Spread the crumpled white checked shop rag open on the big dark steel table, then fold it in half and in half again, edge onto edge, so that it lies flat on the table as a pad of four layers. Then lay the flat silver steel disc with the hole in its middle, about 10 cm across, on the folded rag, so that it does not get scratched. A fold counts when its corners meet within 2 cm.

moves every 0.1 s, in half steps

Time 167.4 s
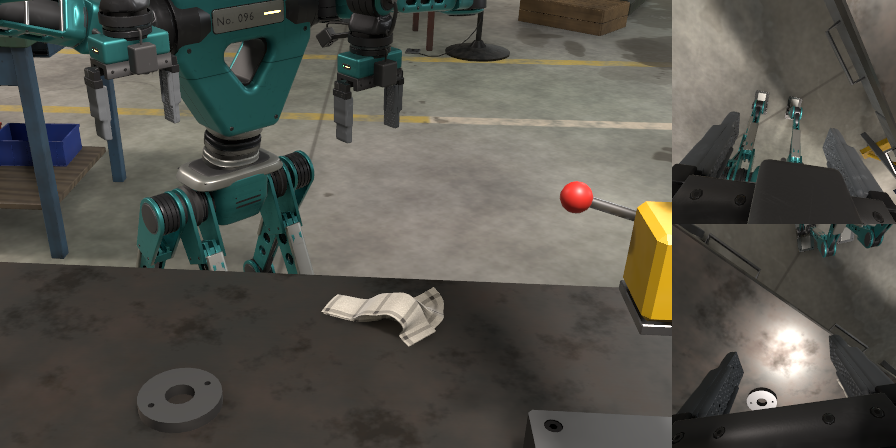C528 R431597506500600500576500565094e361554524 L513614546500600500424500435094e557568605

hold
R500506500 L500506500
R500520500e500518500 L500520500e500518500
R500536500e500536500 L500536500e500536500
R500546500e500544500 L500546500e500546500
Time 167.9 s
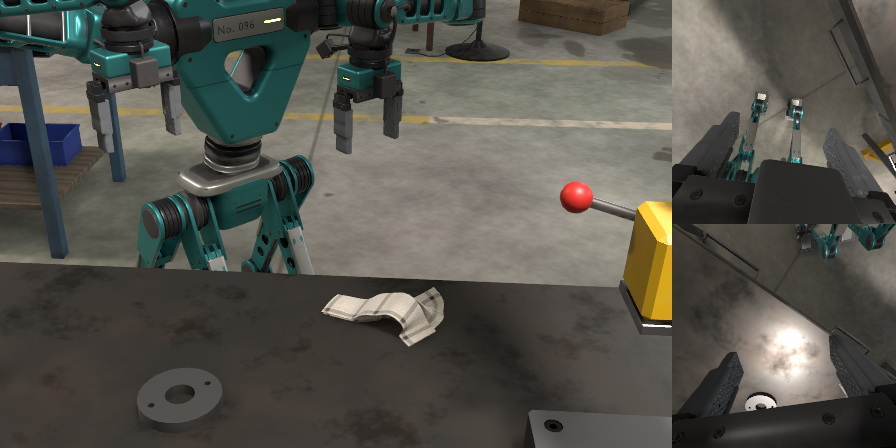C528 R431603507500600500576500565094e361558524 L513620546500600500424500435094e557572605

R500548500e500546498 L500548500e500546500
R500542500e500542500 L500544500e500542500
R500534500e500538502 L500534500e500536500
R500520500e502526502 L500520500e498526500
hold
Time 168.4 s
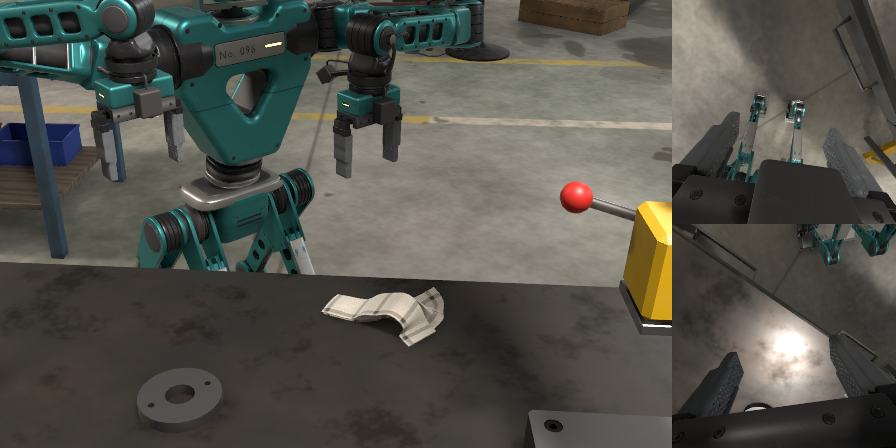C528 R431612506500600500576500565094e361569524 L513629546500600500424500435094e557583605

hold
hold
hold
hold
hold
R498502496500502498500
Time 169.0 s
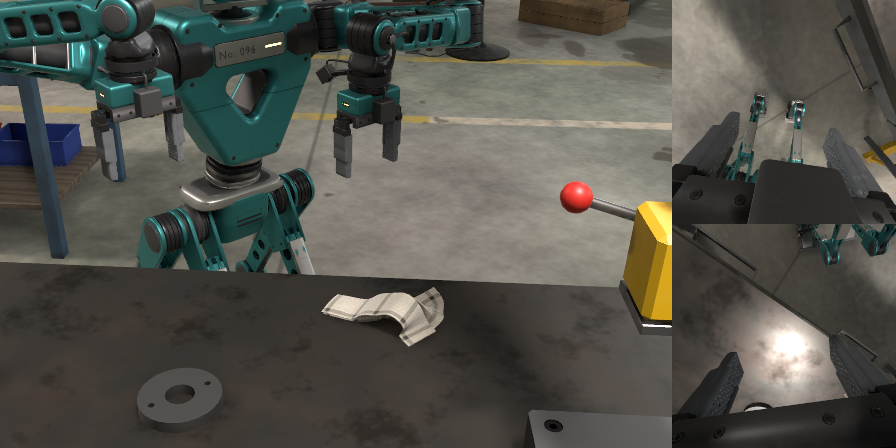C528 R431612506500600500576500565094e361569524 L513629546500600500424500435094e557583605

R498502492502506496500
R495504486504510494500e492512502
R493506482504512492500e488516505
R491510478506516490500e484530503
R491514474507518488500e484538501
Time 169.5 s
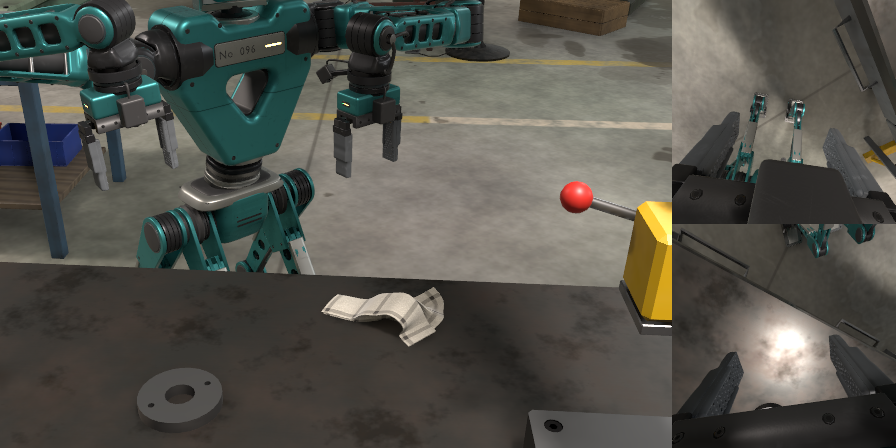C528 R429614502508600504583491555094e358574525 L513629546500600500424500435094e557583605

R491518470509520486500e486542501
R493522468511522483500e490548498
R497530468513522483500e492556496
R505536468515522483500e498558492
R513542469517522483500
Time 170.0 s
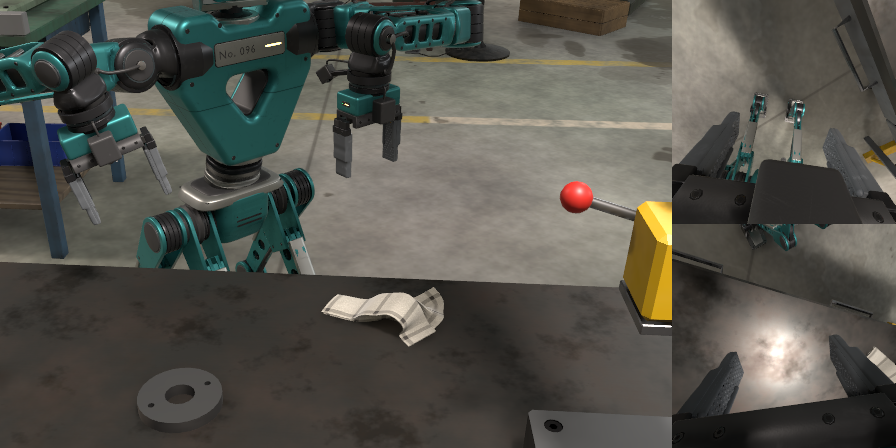C528 R429622493526596513589471534094e355589524 L513629546500600500424500435094e557583605

R521546471519520483500e511566483
R531550473519516485500e523562479
R545552476517512487500e537562472
R559554481520508491500e545558470
R569552487518506493500e556550465
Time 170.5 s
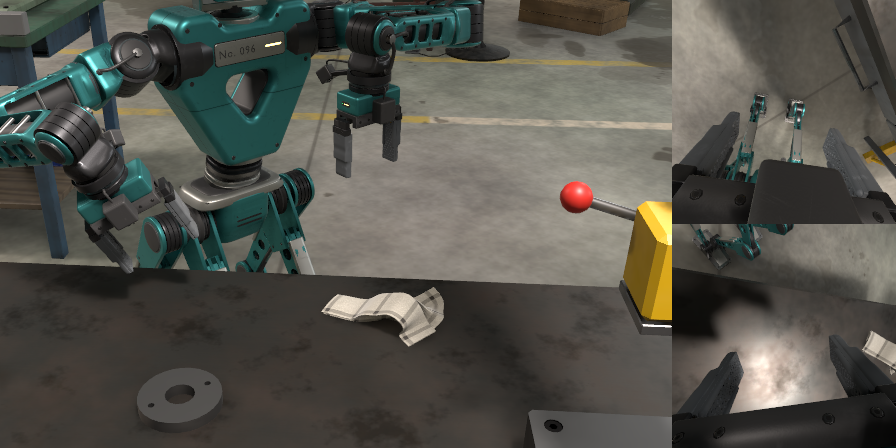C528 R441636486539588527588456516094e363606518 L513629546500600500424500435094e557583605

R580546490516504495500e562540465
R586544496512500499500e570530463
R592536500508496504500e576518462
R594530504504494508500e582506464
R590522506500492510500e585494466
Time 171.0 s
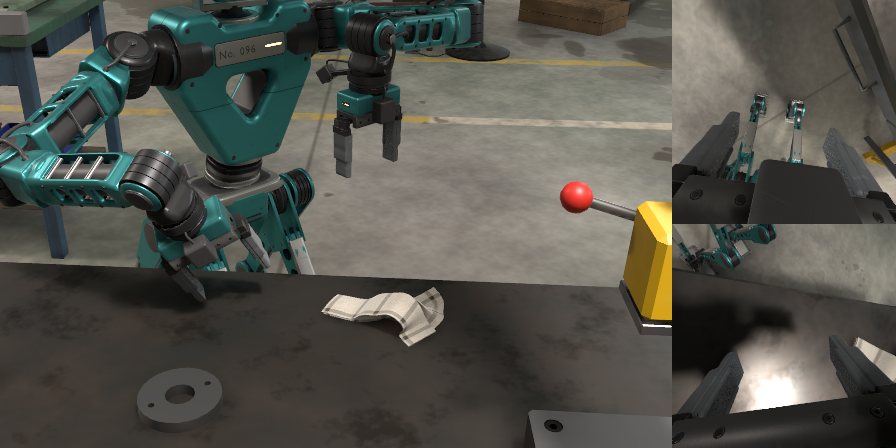C528 R466646486536586536589457514094e384614507 L513629546500600500424500435094e557583605

R586516504495492512500e585484470
R580508502491492514500e581476476
R574502501487492515500e579466480
R566496497485494515500e575458485
R556492491481496515500e566458491
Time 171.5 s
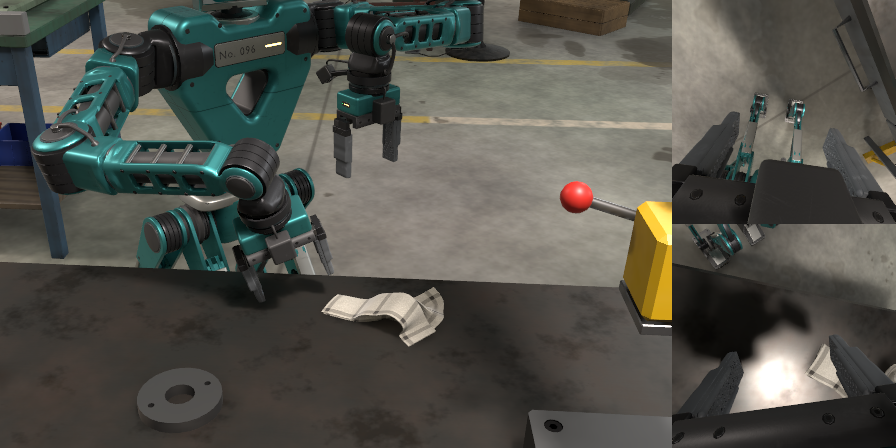C528 R487647486520594528593473525094e407606501 L513629546500600500424500435094e557583605

R547486488479496515500e562456495
R539484486479498513500e556454497 L500500500
R533480484479500513500e546456502
R527480483480500511500e540460504 Le500500500
R521480483482500509500e534468504
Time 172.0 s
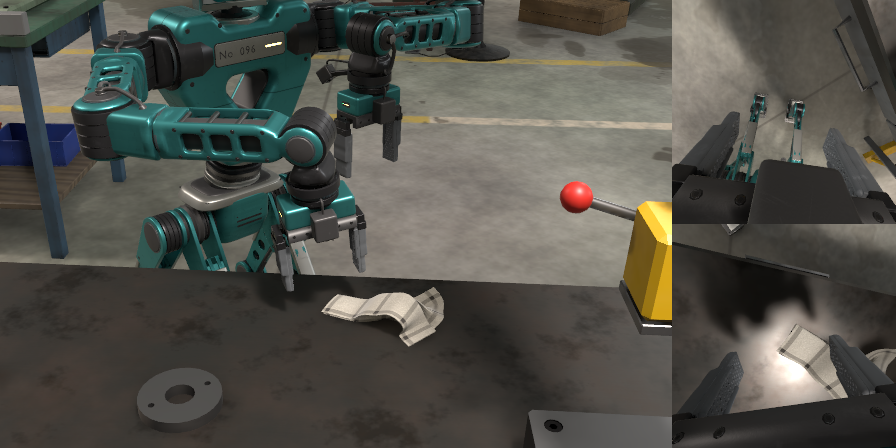C528 R497642482508599509595490530094e422594501 L513629546500600500424500435094e557583605

R515482485484500507500e526472505
R512486489488500505500e516474505
R506490492492500502500
R504492496
hold
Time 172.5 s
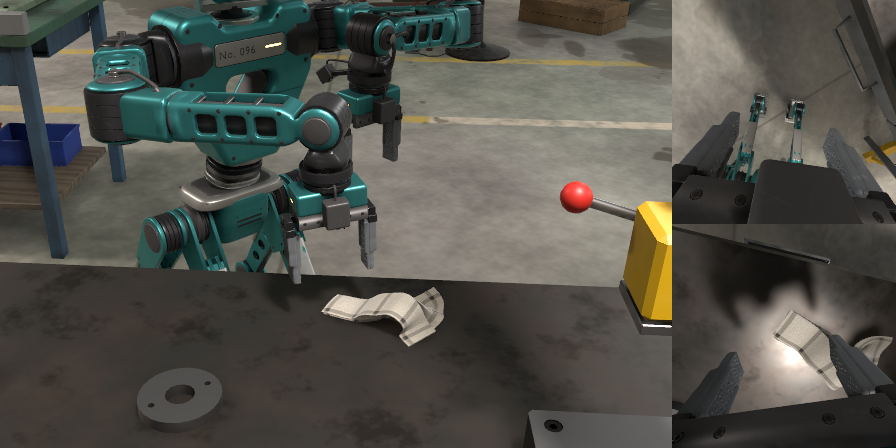C528 R499639480505600501595495530094e426588502 L513629546500600500424500435094e557583605

hold
hold
hold
R500512500500500502460
R500524500500500502460
R500530500500500500460
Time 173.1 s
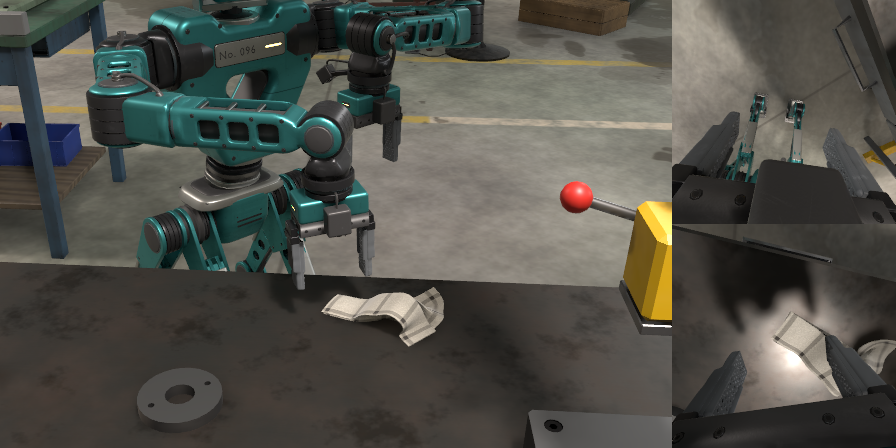C528 R499643480504600501595496530082e427590502 L513629546500600500424500435094e557583605

R500528500500500500460
R500528500500500500468
R500528500
R498528500
R500528500
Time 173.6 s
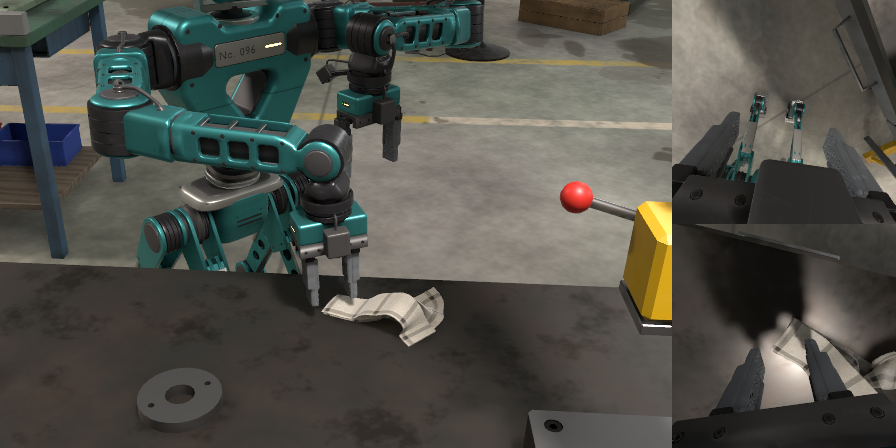C528 R499651480504600502595496530045e427593502 L513629546500600500424500435094e557583605

R502528500
R500526500
R500518500
hold
hold
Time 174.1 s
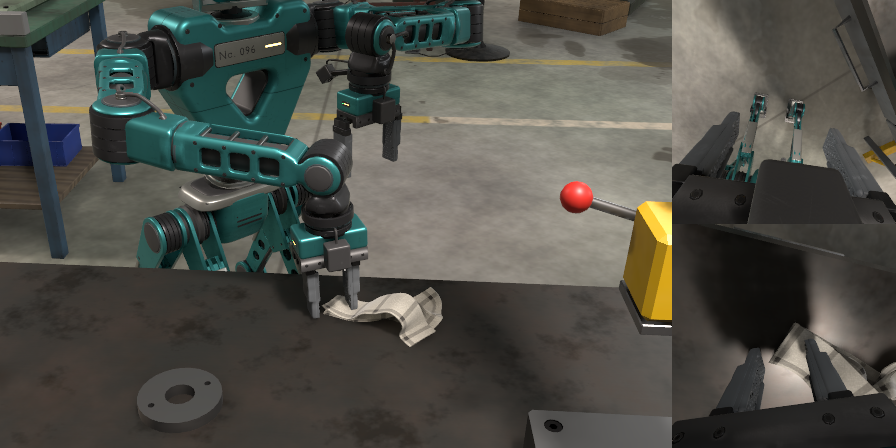C528 R499655480504600501595495530045e427596502 L513629546500600500424500435094e557583605

hold
R500506500
R500508500
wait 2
R498508500500500502460
R498508500500500502460
R498508500500500502460
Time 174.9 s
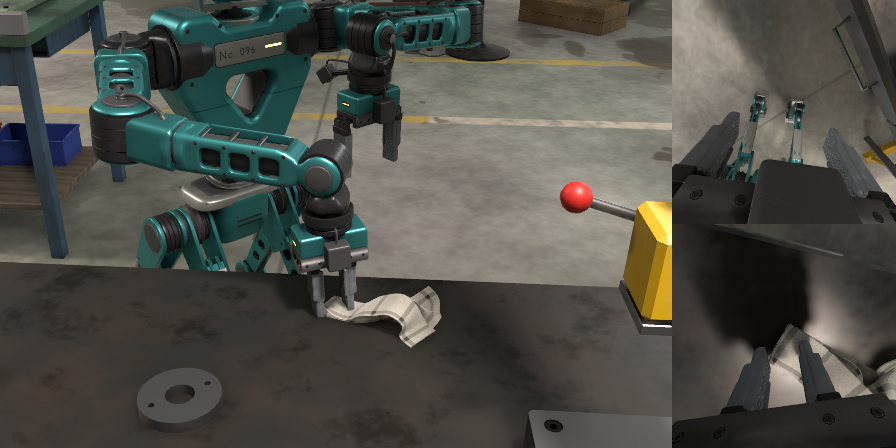C528 R499655480505600501595495530029e427596502 L513629546500600500424500435094e557583605

R498508500500500502490
R498508500500500502490
R496508500500500502492
R498508500500500502490
R498508498500500502492
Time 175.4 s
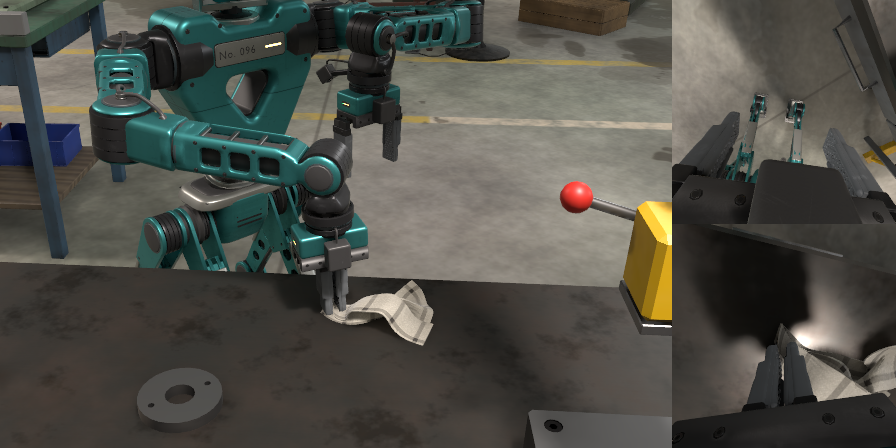C528 R499655480505600501595495530007e427596502 L513629546500600500424500435094e557583605

hold
hold
R498510500500500500494
hold
hold
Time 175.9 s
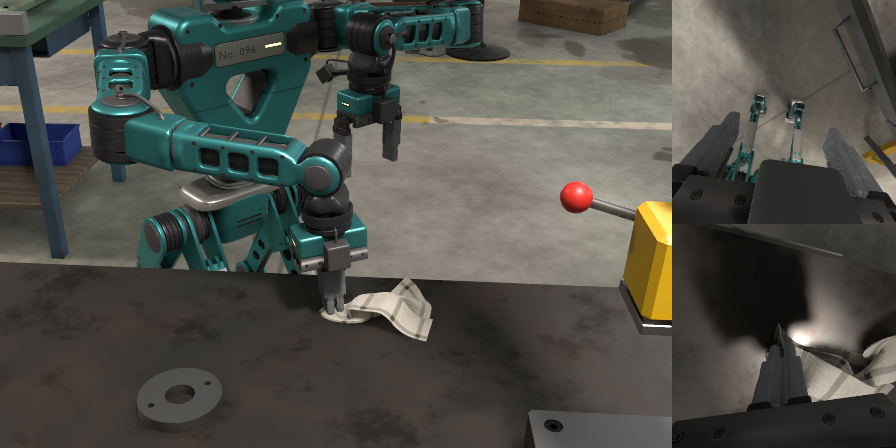C528 R499655480505600501595495531003e427596502 L513629546500600500424500435094e557583605

hold
hold
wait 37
R496474508500512502500 L531500525
R495438518500524502500 L560500549
R497414524500530502500 L569500559
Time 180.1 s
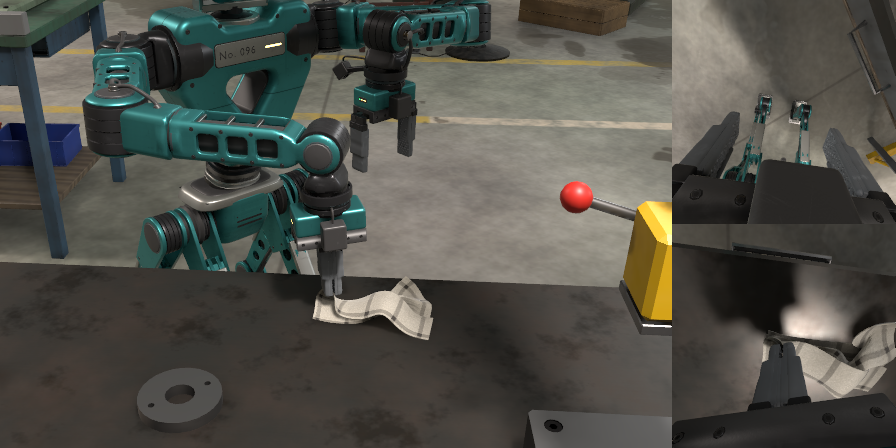C528 R499646482505600501598495519002e425593502 L522629553500600500424500435094e562584611

R493412524500536502500 L563500555
R493410524500544500500 L538500532
R495406530500550500500 L513500511
R493402532500556500500
R494400534500560500500
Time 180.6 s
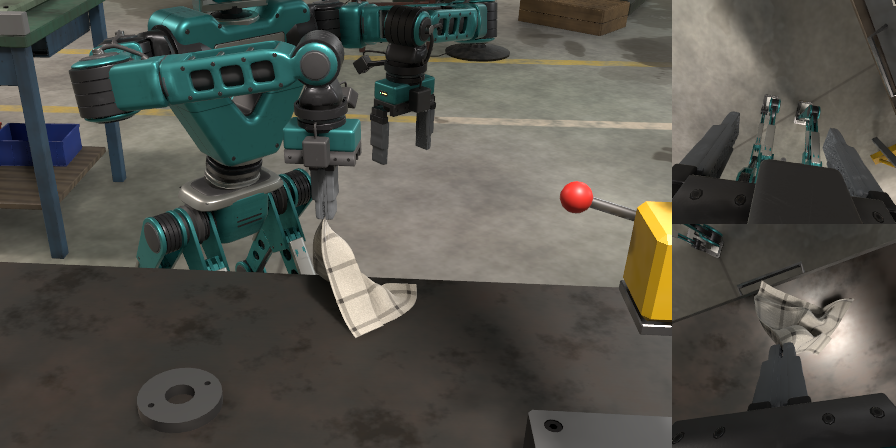C528 R497620490504600498596495473002e423581502 L529629559500600500424500435094e567585621

R494400538502562500500e501446512
R492406542502564500500e503442516
R490420548500566500500e497442518
R488440553500568500500e493446518
R489462559500568500500e491460514
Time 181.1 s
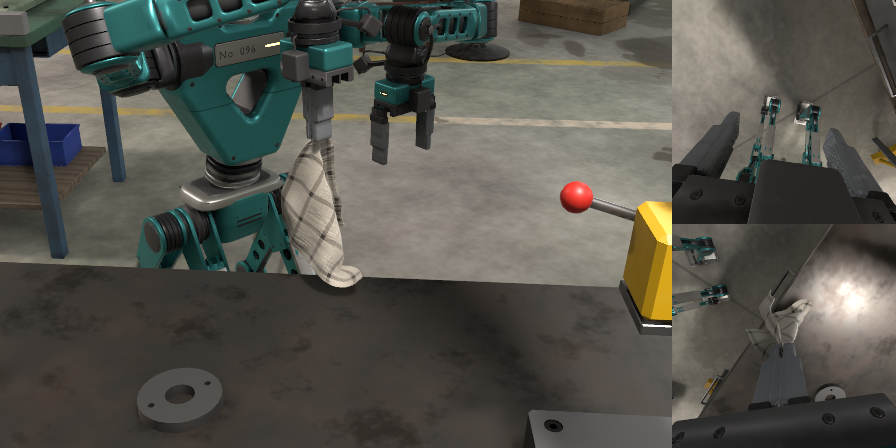C528 R494598504503600496561495421002e422565507 L529629559500600500424500435094e566585621

R487480563502568500500e492474510
R487492567502570500500e492476510
R487506565500568500500
R490534552500556500500 L500500500
R492562536502542500500
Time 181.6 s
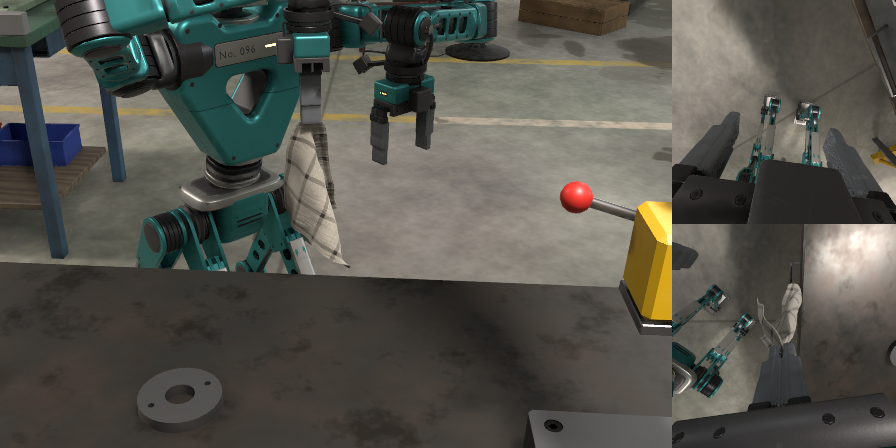C528 R491601520501600495508495400002e420560509 L529629559500600500424500435094e566585621

R495582516502526500500
R498590500500512500500
R500592494500506500500
R500592496502506500500
R500592496500506500500
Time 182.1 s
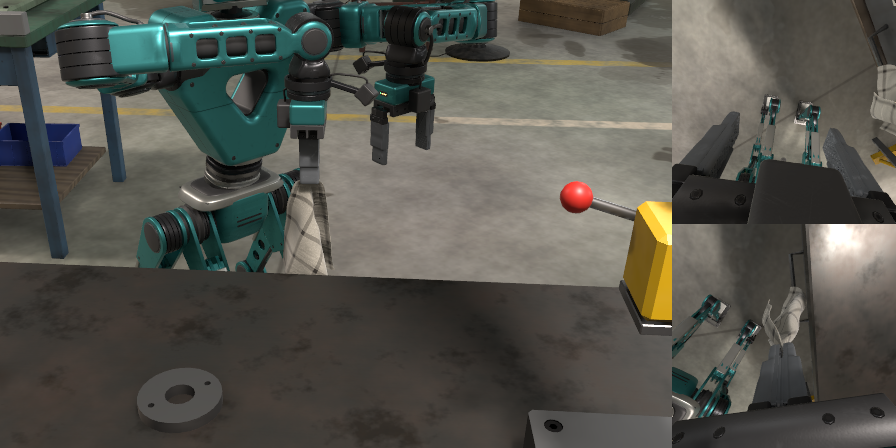C528 R490626520500600496496496400002e419570505 L529629559500600500424500435094e566585621

R500592494500504500500
R500592494500504500500
R500586496500504500500
R500550498
R500516500
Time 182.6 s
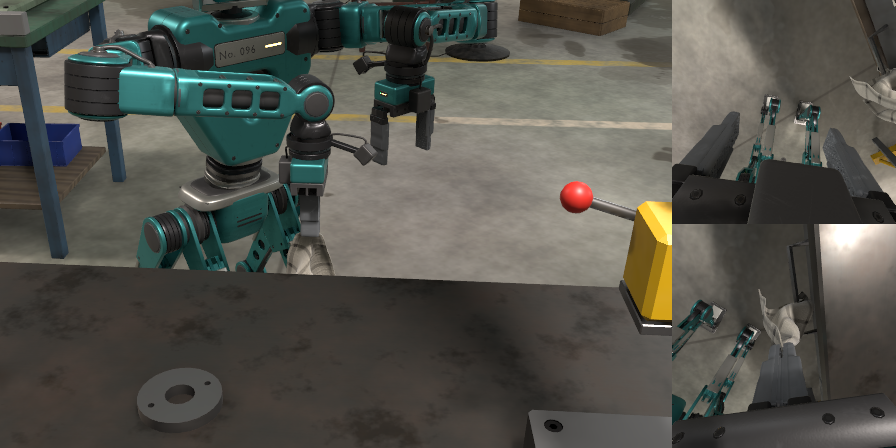C528 R490646519499600496493496400002e420580502 L529629559500600500424500435094e566585621

hold
hold
R502498500500502500500
hold
R500500494
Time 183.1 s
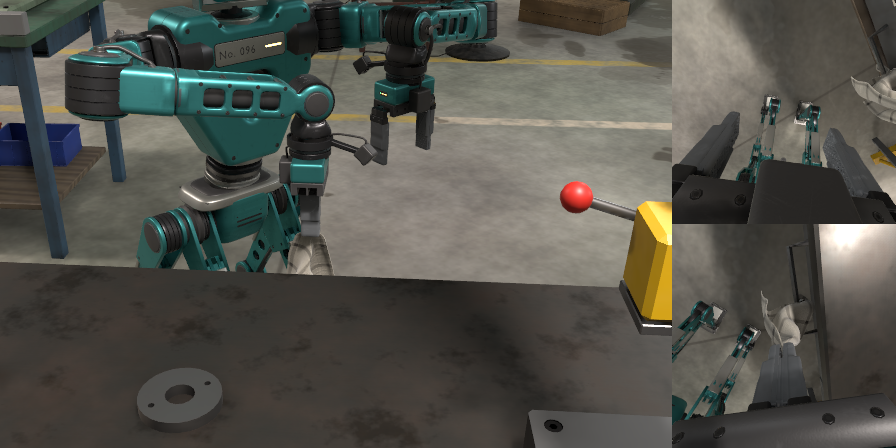C528 R490646519499600496492496400002e421580502 L529629559500600500424500435094e566585621

R497508470
R496514446
R495516438
R495516438
R495514438
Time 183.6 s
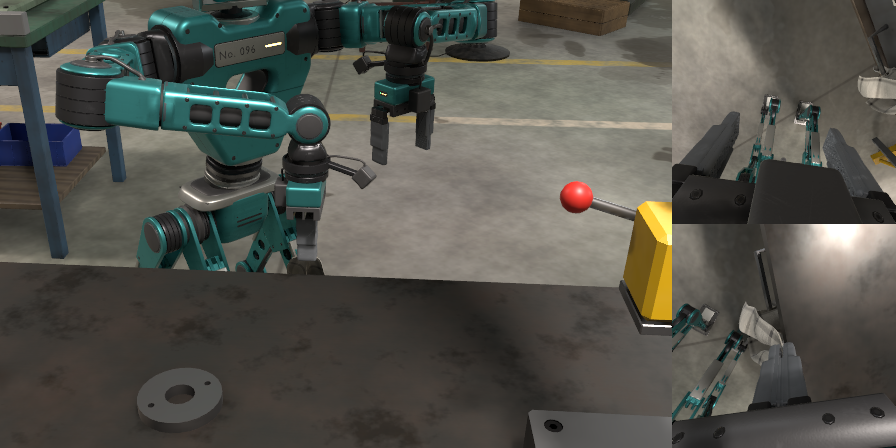C528 R489650505499600496492496400002e417583501 L529629559500600500424500435094e566585621

R495514438
R495512436
R495508434
R495504430
R495504430
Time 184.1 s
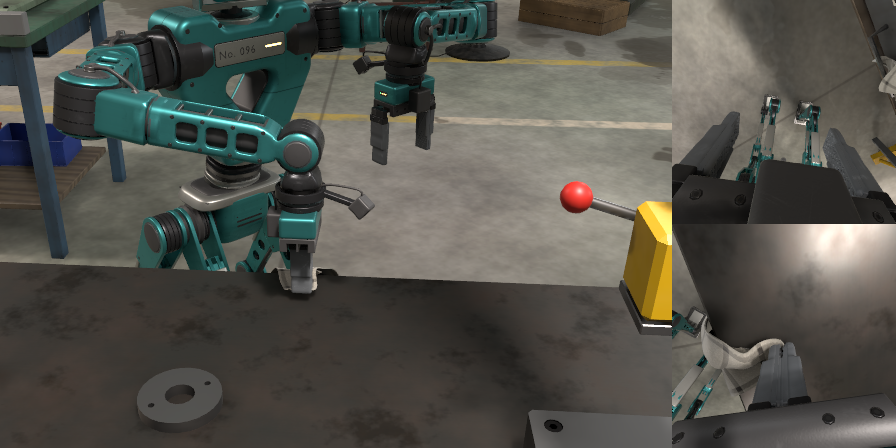C528 R488652486499600496492496400002e416586501 L529629559500600500424500435094e566585621

R495504430
R495502430
R495500428500500500500
R495502428502500500500
R495502430506500498500
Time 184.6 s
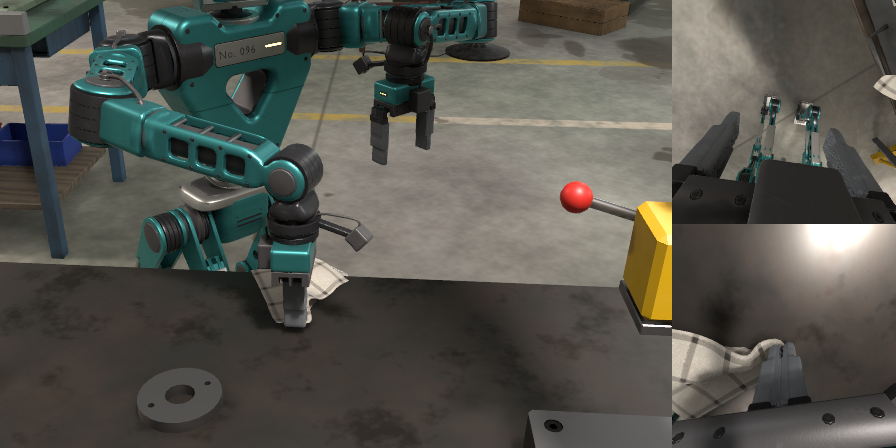C528 R486653466499600498492498400002e421589501 L529629559500600500424500435094e566585621

R495500432508500498500
R495500440506500500500
R496500446506500500500
R495502444502500498500
R495502436494500490500
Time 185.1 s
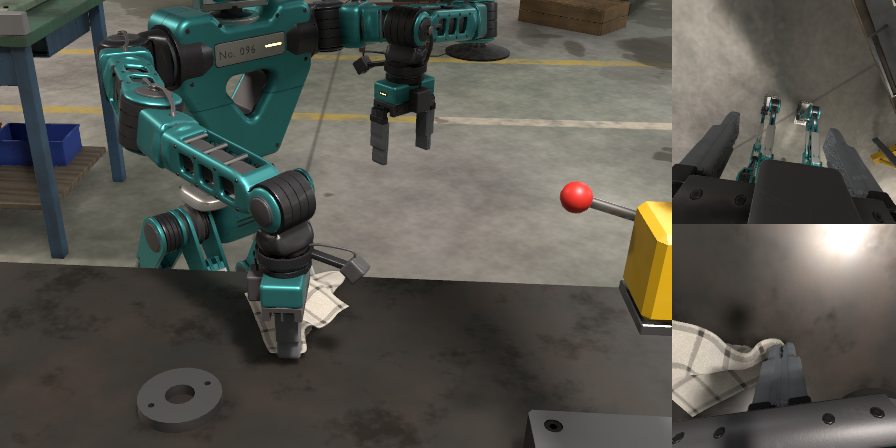C528 R485653450502600503493503400002e436594505 L529629559500600500424500435094e566585621

R495500438487502487500
R494500464490502492500
R500500490
hold
hold
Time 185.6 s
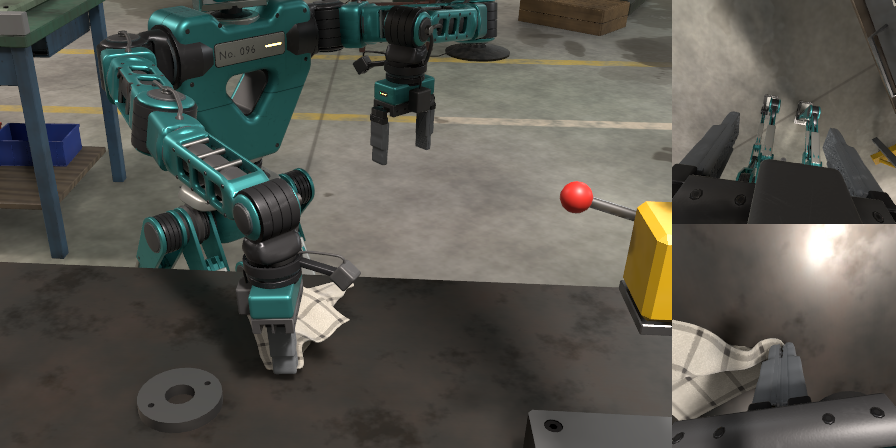C528 R485653444507600498492498400002e440595506 L529629559500600500424500435094e566585621

R500500498500500500540
R500500498500500500540
R500500500500500500540
R500500500500500500540
R500500500500500500540
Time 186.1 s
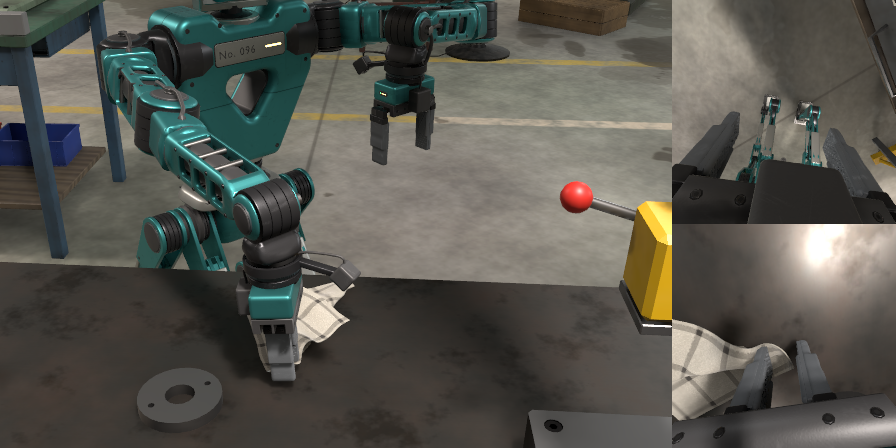C528 R485653443507600498492498400033e441595507 L529629559500600500424500435094e566585621

R500500502500500500540
R498500500500500500532
R498500498
hold
hold
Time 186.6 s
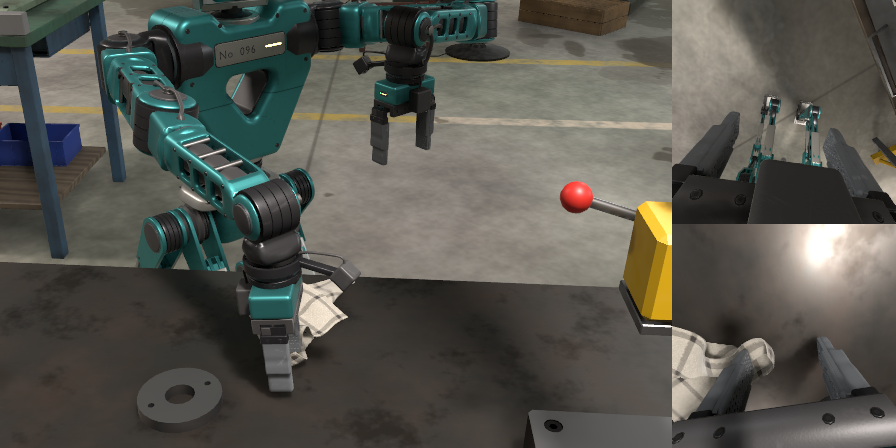C528 R485653443507600498492498400070e441595506 L529629559500600500424500435094e566585621

R500496500
R498480500496502498500
R498464506494502496500
R497458522498500500500
R504460546502498504500
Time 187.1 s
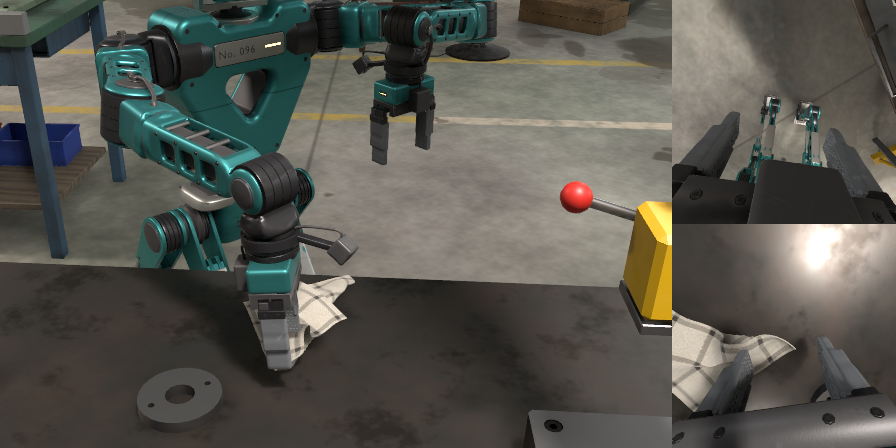C528 R484645447507600496492496400070e431590503 L529629559500600500424500435094e566585621

R507472574504500506500
R506484596504500508500e450468492
R509488604506498510500
R510490592506500508500
R506494552504500504500
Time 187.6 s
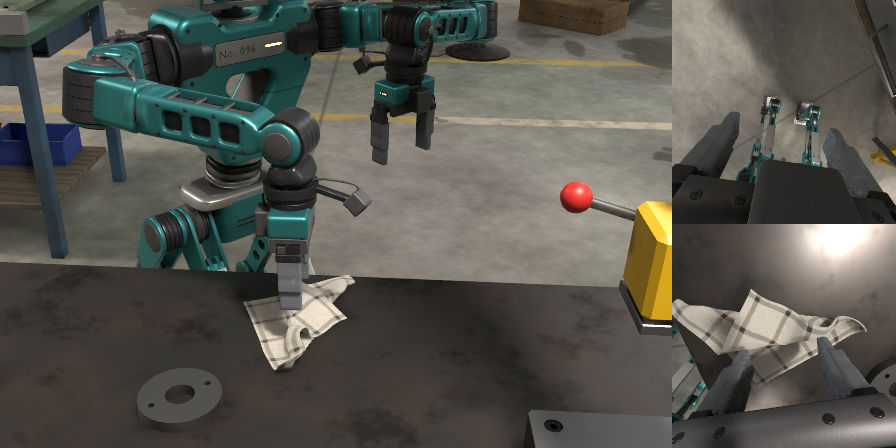C528 R487641471501600499492499400070e419583501 L529629559500600500424500435094e566585621

hold
hold
hold
hold
R485504513500466500473
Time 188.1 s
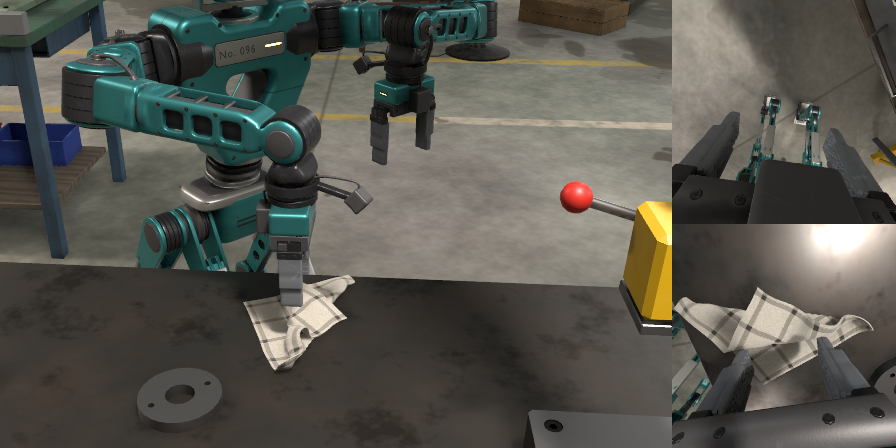C528 R486641472500600500496500400070e419583502 L529629559500600500424500435094e566585621

R467508524500432500500
R461506528500422498500
R463504528498422498500
R463506528498422500500
R463510528498422500500
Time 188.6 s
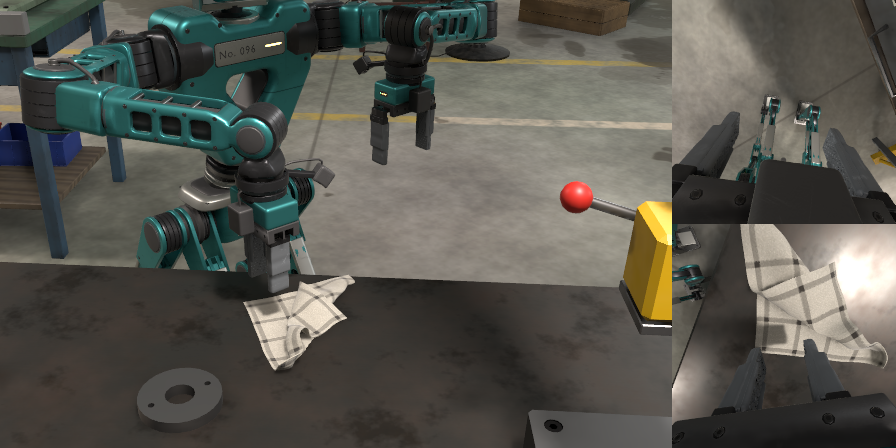C528 R476643479502600499565498424043e406584501 L529629559500600500424500435094e566585621

R461520526498422500500
R465524526500428500500e456506506
R479516515500456500500
R494506504
R500500500500498500500
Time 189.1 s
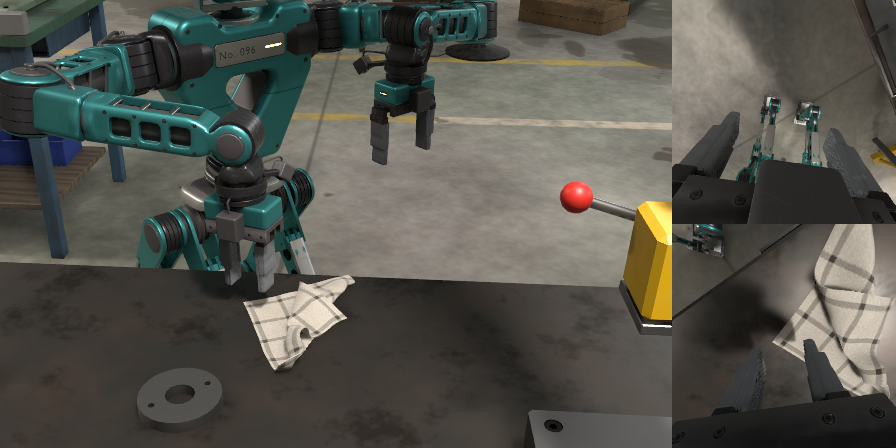C528 R470647483503600499591497458043e397586502 L529629559500600500424500435094e566585621

R500500500
R500504500
R502522500
R502542500
R500544500
R500534500
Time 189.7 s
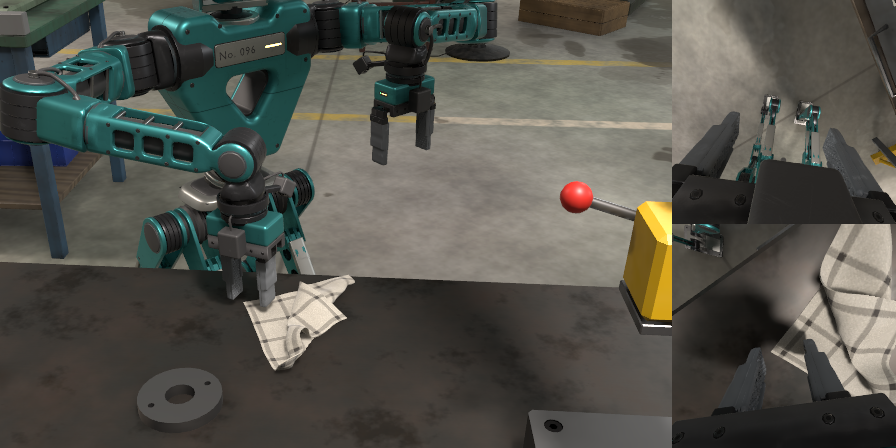C528 R470654483502600499591497458043e398589501 L529629559500600500424500435094e566585621

R500518500
R500506500
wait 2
R498504500500500502460
R498504500500500502460
R500504500502500500460
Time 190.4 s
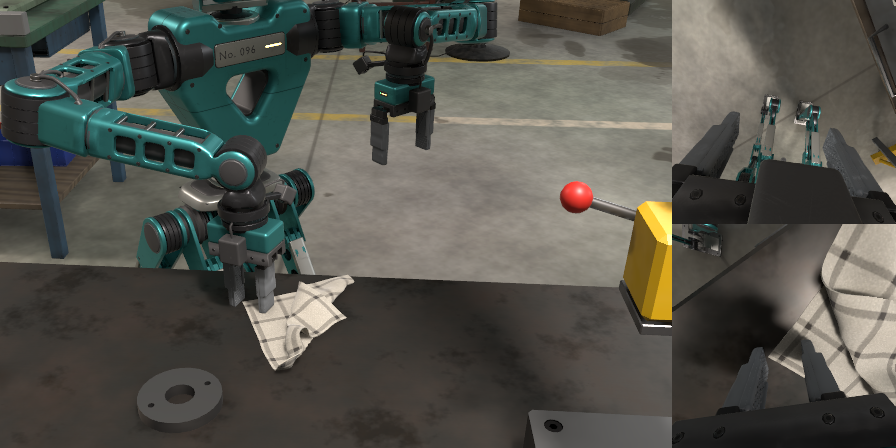C528 R470656483503600498591497458034e398589501 L529629559500600500424500435094e566585621

R498504500502500500462
hold
hold
R498506502
hold
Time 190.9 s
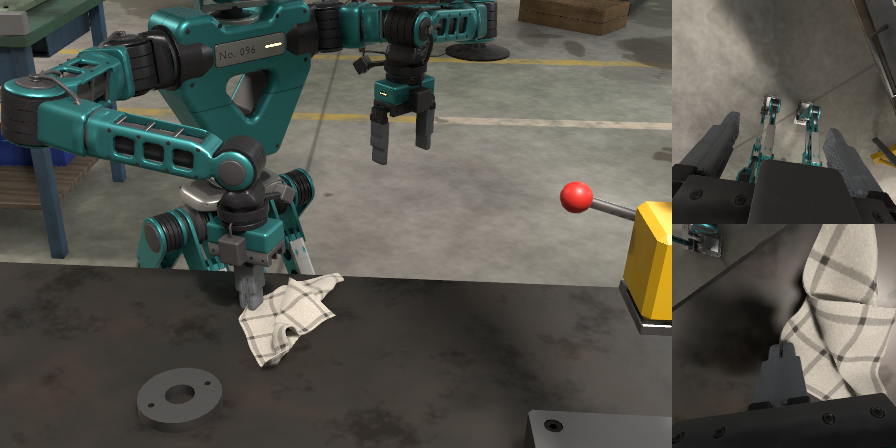C528 R470656483503600499591497458002e398589501 L529629559500600500424500435094e566585621

hold
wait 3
R500470510500508502500
R505432518500516502500
R507412520500518500500
R507410522500522500500
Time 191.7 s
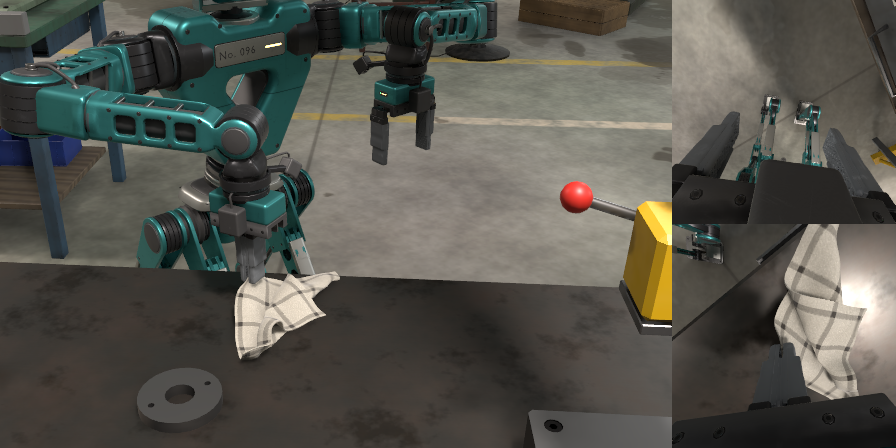C528 R471643486502600498586497450002e397585502 L529629559500600500424500435094e566585621

R509408526500528500500e506456506
R511402530502532500500
R509398532502536500500
R512396534500538500500
R514398537500540500500
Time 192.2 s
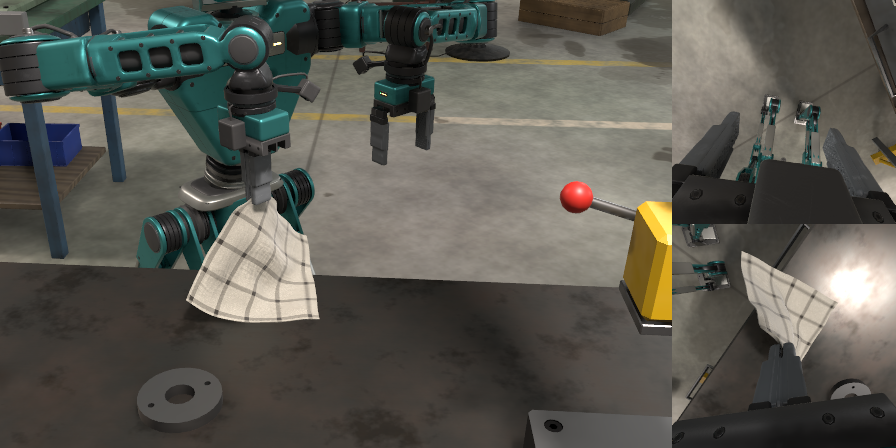C528 R474616495502600498566497425002e400573504 L529629559500600500424500435094e566585621

R514402543500544500500
R519418555500550500500e527448517
R525440567500554500500e531450519
R528468577500556502500e531460517
R526494579502554500500
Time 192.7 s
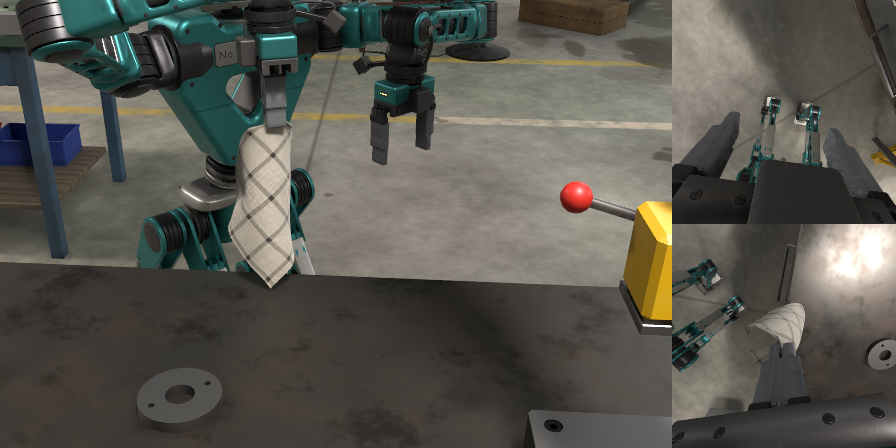C528 R479596511500600497524497403002e408560508 L529629559500600500424500435094e566585621

R523528565502546500500
R516558545500536500500
R509580522500522500500
R502590502
R500594494502504498500e495534484
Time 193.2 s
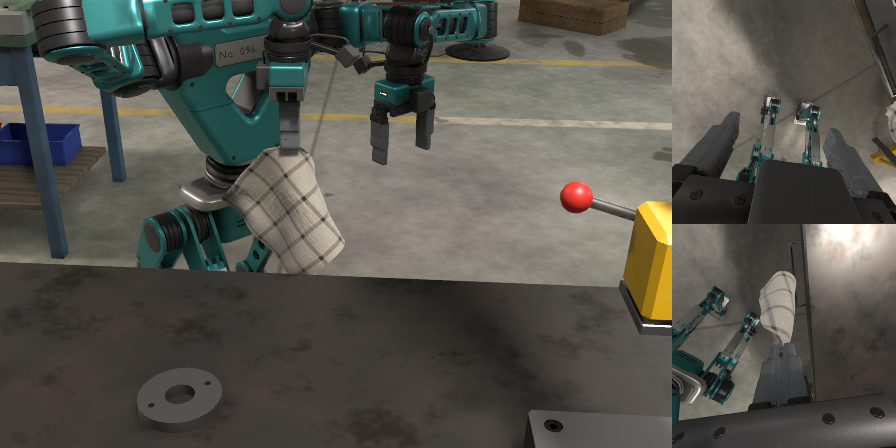C528 R483613522499600497497497400002e412563507 L529629559500600500424500435094e566585621

R500594494500504498500e497532486
R500594496500504500500e501532488
R500594496500504500500e505538488
R500594494e505540488
R498586494500502500500
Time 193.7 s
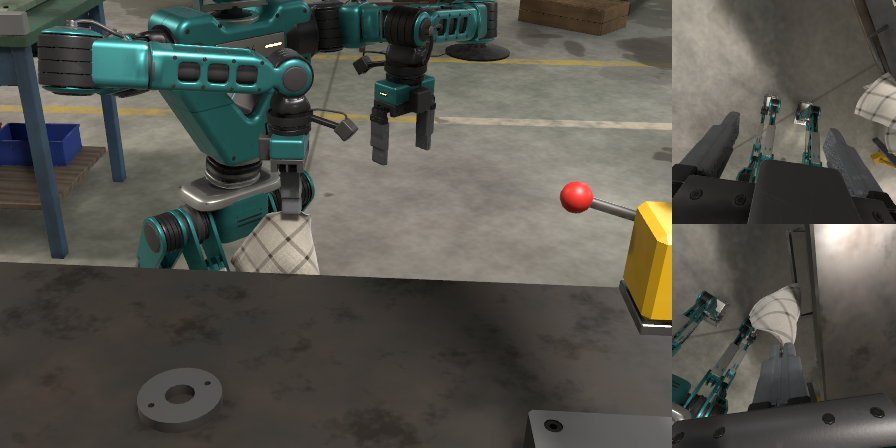C528 R483639520500600497494497400002e413573503 L529629559500600500424500435094e566585621

R498552498
R500516500
hold
hold
hold
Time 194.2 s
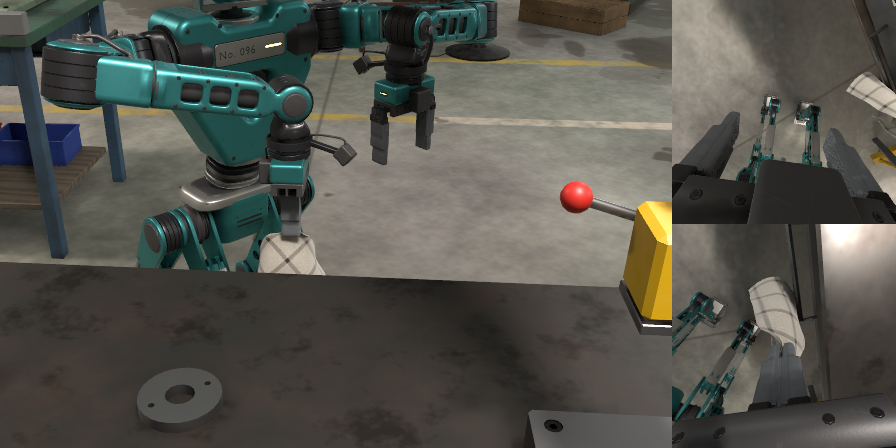C528 R483646520500600497493497400002e413576502 L529629559500600500424500435094e566585621

hold
R499506472
R496512446
R495516438500502500500
R495516438
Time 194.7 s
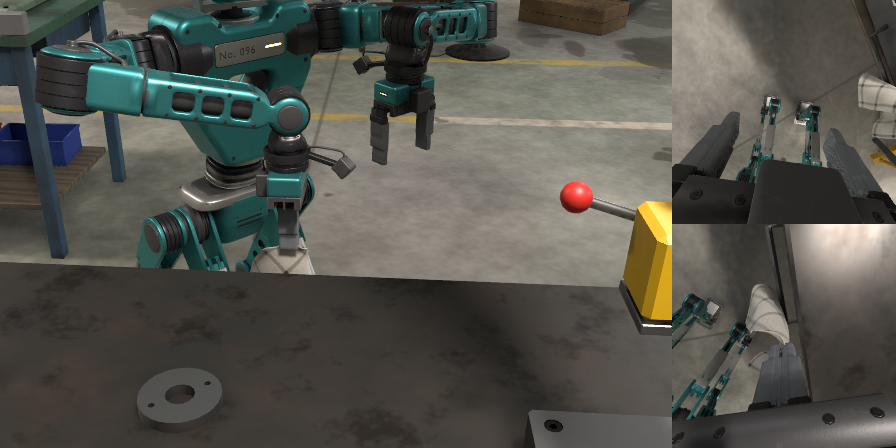C528 R482648511499600498493498400002e411579502 L529629559500600500424500435094e566585621

R495514438
R495514438
R495512436
R495510432
R495506430
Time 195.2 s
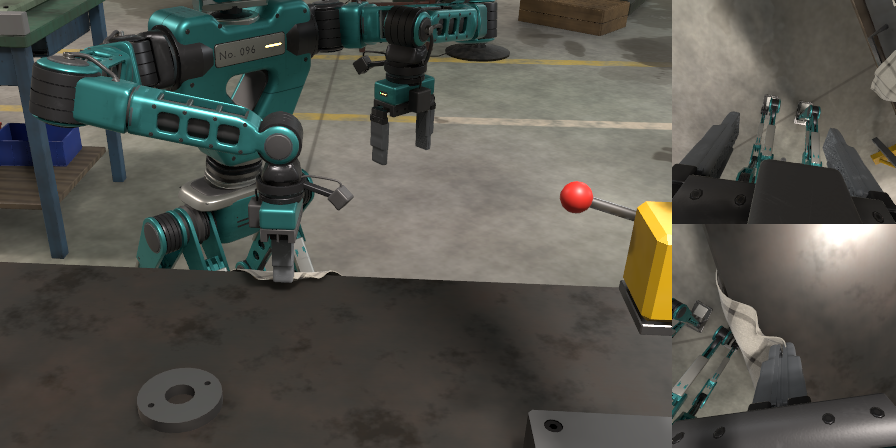C528 R481652493500600498492498400002e409582501 L529629559500600500424500435094e566585621

R495504430
R495502430
R495502428e512504499
R495500428500500500500e518504499
R495500428502500500500e526508499
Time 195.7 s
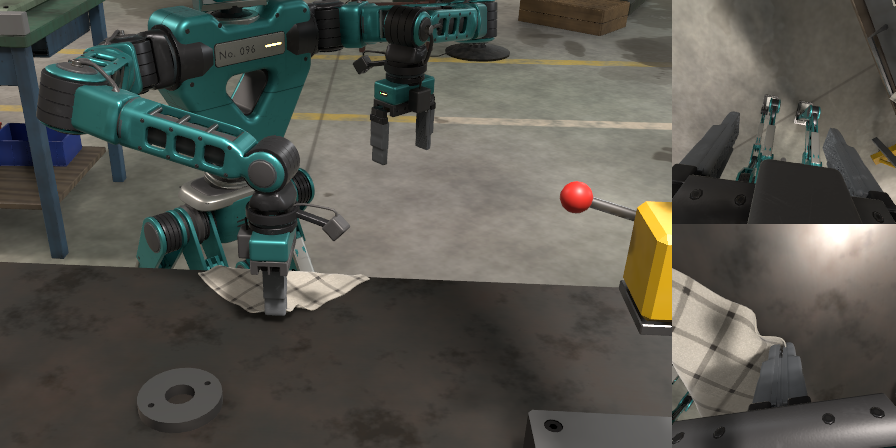C528 R479653473500600498492498400002e412584501 L529629559500600500424500435094e566585621

R495502430506500500500
R495502432508500498500
R495500432508500498500
R495500434508500500500
R495502440504500498500
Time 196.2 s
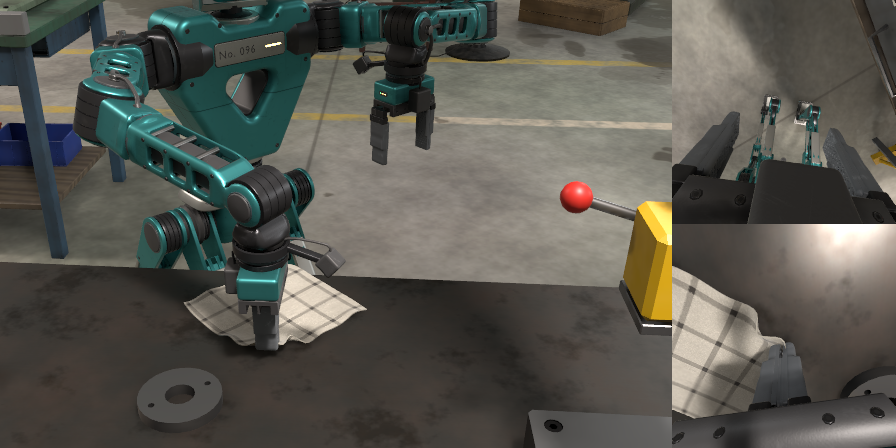C528 R478653454501600506493506400002e425590502 L529629559500600500424500435094e566585621

R495502444498502496500
R496500448496502494500
R497500470
R498500490
R498498496498502500500
